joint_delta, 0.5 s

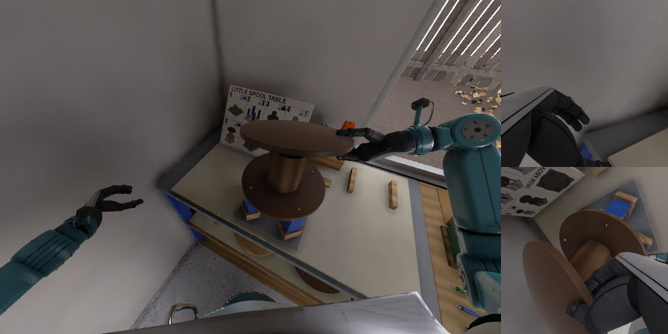R joints 17 43 16 110 110 -89 130, 424 -253 369, 23 94 27, 9 26 -96, 5, tips 23 40 122, 20 62 125, 3 57 123. L joints -19 56 -1 121 5 -31 118, 457 344 156, 58 -58 -57, -71 -71 0, 57, tips 15 -11 124, 21 -83 125, 4 -83 125. Torso joints 367. Base. Head -6 48. Camera 127 -8 622, 66 -7 -74, -10 -99 0

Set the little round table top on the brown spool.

R463469527521467521396495t498535478i499472487m501495498 Lt500500500i500501500m500500500 E501500
